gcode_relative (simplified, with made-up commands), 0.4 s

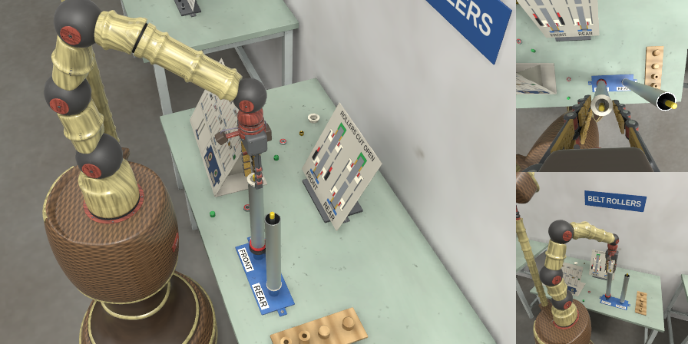R 474 -3 383, 1 0 -100, 48 -88 1, 43. Base. Camera 691 -1049 1539, -13 67 -73, 99 16 -3

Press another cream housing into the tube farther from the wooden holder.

G91 G1 X-0.8 Y0.1 Z0.5 A0.0 B0.0 C0.0 S58.3
